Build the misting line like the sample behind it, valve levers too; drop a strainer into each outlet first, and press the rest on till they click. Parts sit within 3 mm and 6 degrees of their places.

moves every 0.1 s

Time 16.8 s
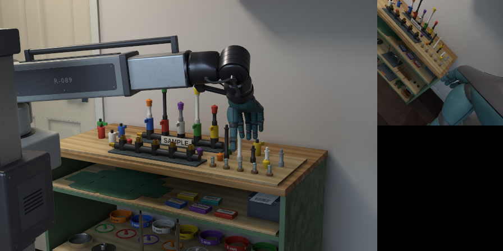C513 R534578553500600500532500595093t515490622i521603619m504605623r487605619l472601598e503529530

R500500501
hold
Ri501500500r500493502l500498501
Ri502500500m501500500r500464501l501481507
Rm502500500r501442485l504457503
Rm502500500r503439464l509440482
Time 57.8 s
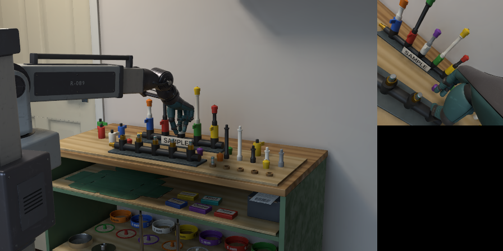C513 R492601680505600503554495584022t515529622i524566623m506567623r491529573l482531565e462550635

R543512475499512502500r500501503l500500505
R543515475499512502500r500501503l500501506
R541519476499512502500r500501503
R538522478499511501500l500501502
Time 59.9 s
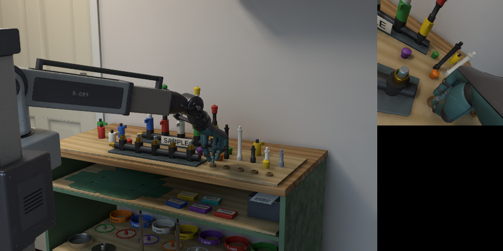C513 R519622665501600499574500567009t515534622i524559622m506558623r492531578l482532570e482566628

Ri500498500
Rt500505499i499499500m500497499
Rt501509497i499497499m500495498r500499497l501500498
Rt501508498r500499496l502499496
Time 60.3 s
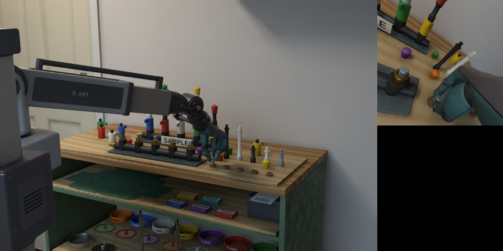C513 R519622665501600499574500567006t515536621i523558622m507557623r492531577l482532569e482566628

Rt500505498r500499496
Rt500506498m499495498r500499496l501499496
Rt500507498i500497500r500499496l501499496
Rr500499496
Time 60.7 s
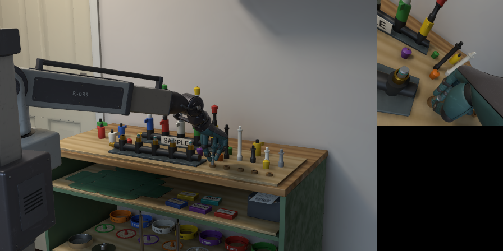C513 R519622665501600499574500567005t515537621i524557622m506556623r492529572l483530563e482566628

Ri499497499r500499496l501500496
Rt500508498i499496499m500494498r500499496
R500497501t500508497r500499496l501500497
R500494501r500499496l501500497
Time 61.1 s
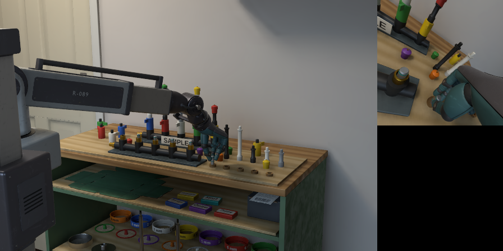C513 R519621665501600499574500567005t515537622i523557622m506556623r492528568l483530559e482566628

R500490501
R500486501t500509497r500500497l500501498
R498478502500499500500
R494470504500498500500r500501498
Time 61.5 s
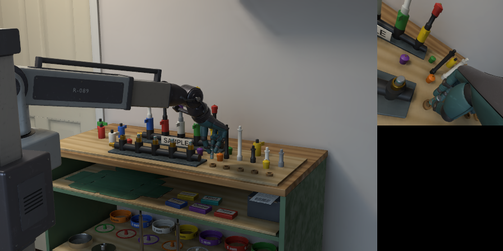C513 R518613665501600500574500568005t515537622i523557622m506556623r492528565l483531557e481561628

R484464510500494500500r500501498
R473463517500490500500
R464469522500487500500t500510496i499496499m500494497r499500498
R458476526500485501500t500511496i499495499m500493497
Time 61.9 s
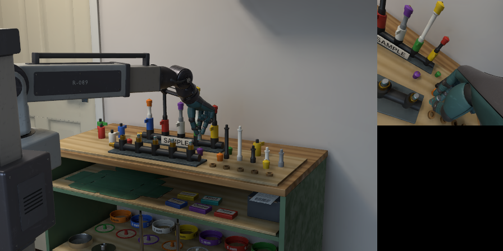C513 R506599672502600499562499578004t515537622i523557622m506556623r492529564l483531556e474548631

R456484528500484501500
R454489528500483501500
R453494529500483501500
R453497529500483501500
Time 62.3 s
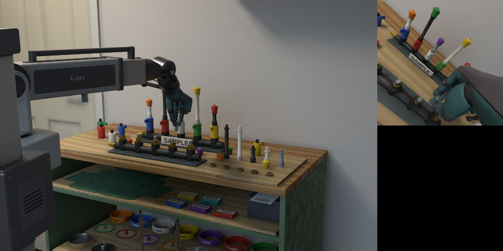C513 R485594684501600499541500591004t515537622i523556622m507556623r492529564l483531556e462543637

R453500529500482501500
R453502529501482501500
R453504530501483501500
R453506529500483501500
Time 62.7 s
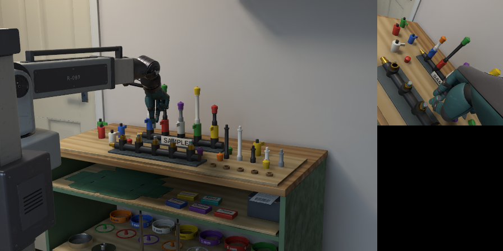C513 R464595696501600499516500599004t515537622i523556622m507556623r492529564l483531556e451543646

R454508529500483500500
R454509529500483501500
R454512529500483501500
R456514528500483501500
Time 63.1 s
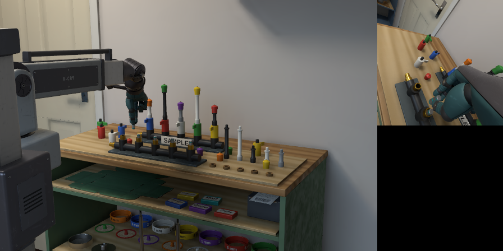C513 R444599707502600499491501600004t515537622i523556622m507556623r492529564l483531556e440546656

R465515523500487501500
R475515516501491501500
R487510508501495501500
R497504503
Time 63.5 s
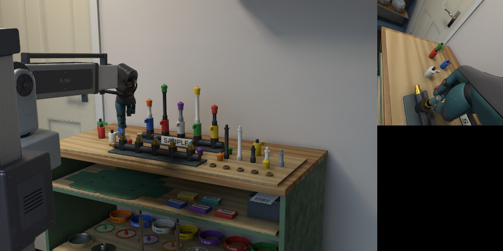C513 R434603712501600500479501598004t515537622i523556622m507556623r492529564l483531556e434551663

hold
hold
R501503499502500499500
R502506499504500498500
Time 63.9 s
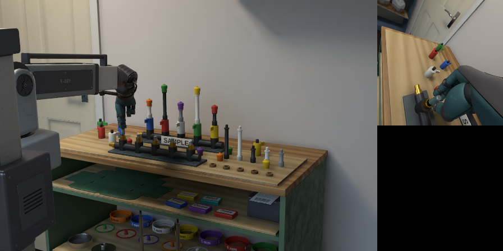C513 R435604712502600502479499598004t515537622i523556622m507556623r492529564l483531556e434551663

R501509499503500499500
R501511500
R501511501
R501511501
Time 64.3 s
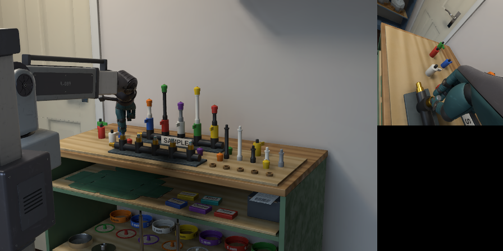C513 R435609712503600503479497598004t515537622i523556622m507556623r492528564l483531556e434556661

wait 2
R501500500
hold
Rt499509497i500497499m499495497r500500499
R500499500t500503499i500499500m500498499
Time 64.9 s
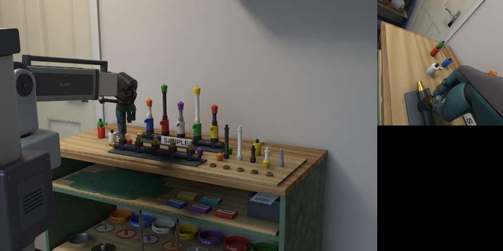C513 R435610712503600504479497598004t515537622i524556622m507556623r492529564l483531556e434557661

R500498501t500499500i500501500m500501500r499500500
R501498501r499500500
R501497500t500499500i500501500m500501500r500500499
R501496500i500501500m500501500r500500499
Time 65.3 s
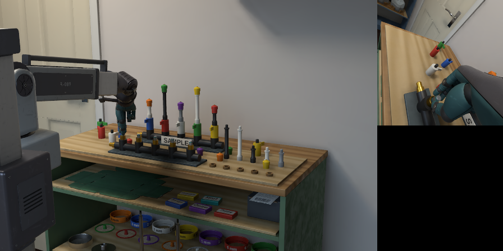C513 R435609712503600503479497598008t515535622i524558622m507557623r491528565l483531556e434556661

R501493500t500497500i500503501m500503500
R500488500t500493499i500508501m500509499r500500503l500500502
R500483502500499500500t500491500i500510501m500511500r500499505l500500507
R496483509500494500500t500489500i500511500m500512499r500502509l500500510
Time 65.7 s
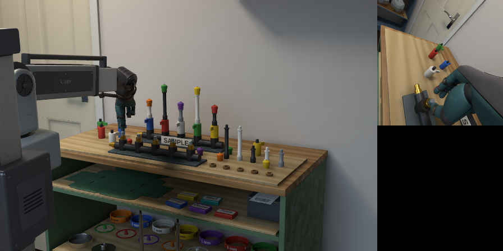C513 R435604713503600504479497598021t515529622i524565623m507565623r492528567l483531559e434552662

R492488518500489500500t500489501i500511500m500511500l500501510
R488495526499485501500r500501504
R486500530498482501500t500497500r500501503l500501505
R485505531499481501500r500501503l500501502
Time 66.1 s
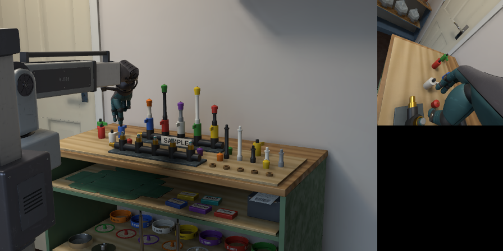C513 R429601722502600502459499591042t515519622i524575623m507576623r492530576l482532568e435549674

R485508531499480501500l500501502
R484510531499480500500l500500502
R485512530499482500500
R488515525499485501500l500500501
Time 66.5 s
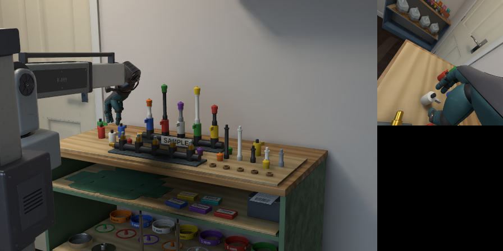C513 R422605735502600501434500575042t515519622i524576623m507576623r492531578l482532570e435553693

R492516518499489501500
R497511509500494500500
hold
hold
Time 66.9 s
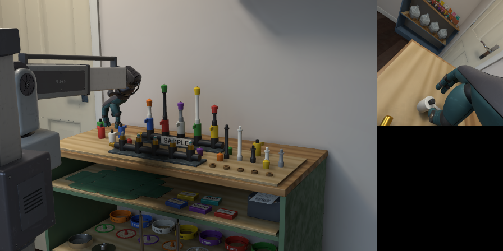C513 R419610740501600500426501568042t515519622i524576623m507576623r492531578l482532570e435557700

hold
hold
hold
R500512500t500503500i500494500m499496500
R500524500t500505500i500493500m499495500
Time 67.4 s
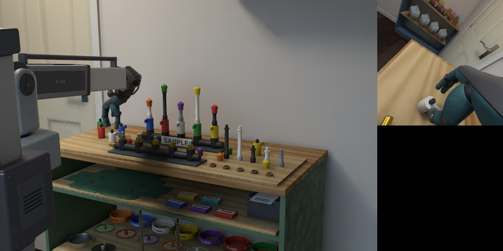C513 R419612740501600500427501568040t515520622i524575623m507575623r492531578l482532570e435558700

R501526500i500492500m500495500
R501521499t500504500i500492500m500495500
R501511499t500504500i500493499m500495500
Rt500504500i500493499m500495500
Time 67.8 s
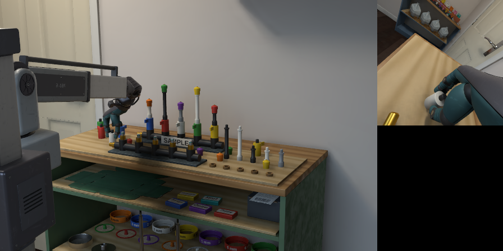C513 R419621740501600500427501568027t515525622i524565623m506568623r492531578l482532570e435566700

Rt500499500i500499500m500495500
R500500500t500499500m500495500
Rt500503500i499499500m500499500
Rt501516496i499493499m500495498r500500498l501500499
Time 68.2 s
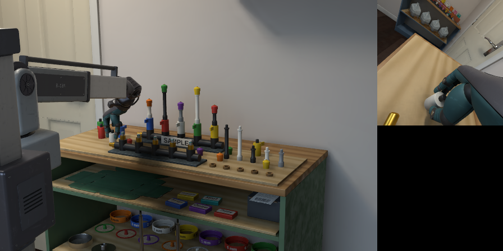C513 R419621740501600500427501568026t515524622i524564623m506565623r492531578l482532570e435566700

R501500500t502524492i498489497m500491496r500499496l501499496
Rt502523492i498489497m499490495l502499496
Rt503523492i498487497m499488495r500499496l502499496
Rt503523492m499487495r500499496l502500496
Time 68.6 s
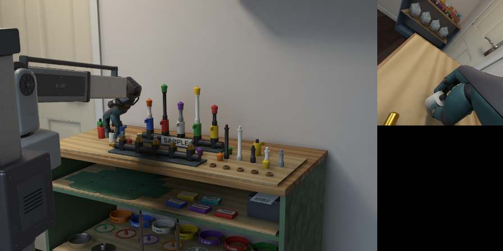C513 R419621740501600500427501568022t515527622i524563623m506565623r492530575l483531566e435566700

Rt503524491r500499496l501499496
Rt503525491r500499496l501499496
Rt503526490r500499496l500499496
Rt503527490i498487497r500499496
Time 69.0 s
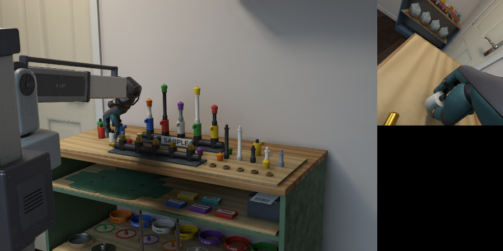C513 R419621740501600500427501568022t515526622i524562623m505564623r492529570l484530561e435566700

Rm500487495r500499496
R501496500t504528489i497487496r500499496l500501499
R501492500500501501500i497487496r500500496l501501499
R503487498500504501500t504529488i497486496m500486494l500501499
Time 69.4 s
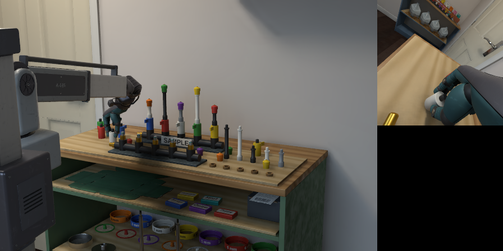C513 R419619740501600500427500568022t514527622i524562623m506564623r492528566l483530558e435565700

R505484496500507500500
R508483493500512500500t504529488i498484496r499501498
R510484491500517500500t504530487m499485493r499501498
R511487490500519500500i497484495l501500500
